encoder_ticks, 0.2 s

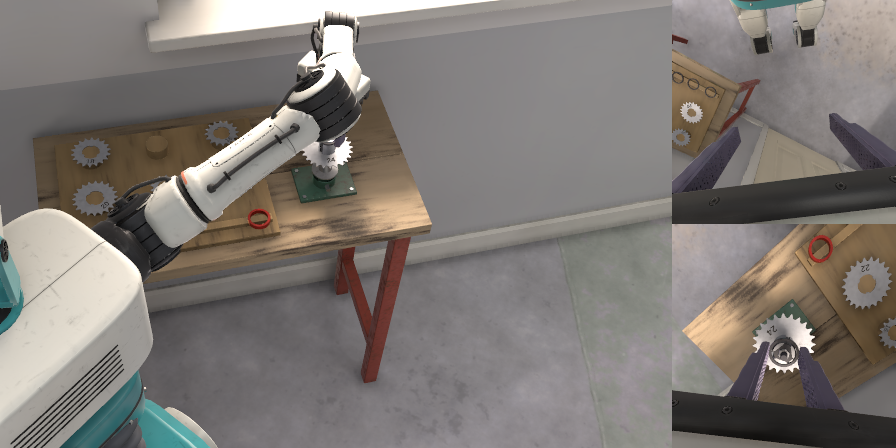R joints 42 124 -82 75 -54 67 -150, 96 -748 152, 0 0 -100, 100 10 0, 42. L joints 141 3 -106 79 -38 91 -111, 371 -37 394, 0 0 -100, 0 100 0, 128. Torso joints 332. Camera -546 210 1403, 32 -51 -80, -79 -61 7
2524,3460,1120,2897,1429,2815,338,42,3650,2082,841,2948,1613,3080,784,128,332

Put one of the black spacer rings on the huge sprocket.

2525,3459,1118,2897,1429,2814,338,29,3650,2082,841,2948,1613,3080,784,128,332
